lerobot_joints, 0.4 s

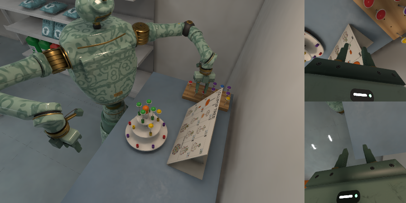R joints 129 61 -122 109 137 -101 130, 428 -328 282, -1 2 -100, 84 54 0, 45. L joints 84 79 -86 105 114 -85 13, 444 411 182, 18 -15 -97, 60 80 -1, 41. Torso joints 399. Base. Camera 856 -257 892, -54 39 -74, 58 81 1
{"right_j1.pos": 128.9, "right_j2.pos": 61.3, "right_j3.pos": -122.1, "right_j4.pos": 108.9, "right_j5.pos": 136.6, "right_j6.pos": -100.7, "right_j7.pos": 130.3, "right_grip.pos": 41, "left_j1.pos": 83.6, "left_j2.pos": 78.6, "left_j3.pos": -85.7, "left_j4.pos": 104.6, "left_j5.pos": 114.3, "left_j6.pos": -85.0, "left_j7.pos": 13.3, "left_grip.pos": 37, "t1.pos": 399.0, "forward.pos": 0.0, "left.pos": 0.0, "turn_left.pos": 0.0}

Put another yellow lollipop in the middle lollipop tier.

{"right_j1.pos": 128.8, "right_j2.pos": 61.3, "right_j3.pos": -122.1, "right_j4.pos": 108.9, "right_j5.pos": 136.6, "right_j6.pos": -100.7, "right_j7.pos": 130.3, "right_grip.pos": 41, "left_j1.pos": 80.8, "left_j2.pos": 78.2, "left_j3.pos": -84.7, "left_j4.pos": 90.1, "left_j5.pos": 112.7, "left_j6.pos": -79.5, "left_j7.pos": 13.9, "left_grip.pos": 37, "t1.pos": 399.0, "forward.pos": 0.0, "left.pos": 0.0, "turn_left.pos": 0.0}
